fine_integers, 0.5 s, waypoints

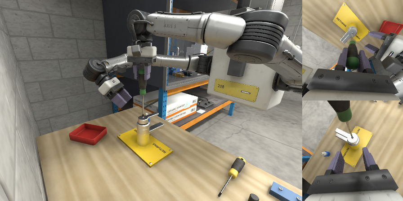R 588 -184 209, -50 50 -71, 70 71 0, 52. L 537 -124 321, -2 -2 -100, 64 -77 0, 28. Base. Camera 804 343 426, -52 -78 -36, -84 55 2
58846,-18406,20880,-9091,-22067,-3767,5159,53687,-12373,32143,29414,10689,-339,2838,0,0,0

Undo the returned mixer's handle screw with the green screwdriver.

58765,-18398,20872,-9091,-22065,-3762,5159,53100,-12066,31951,18725,24995,-71,8,-11,12,-2
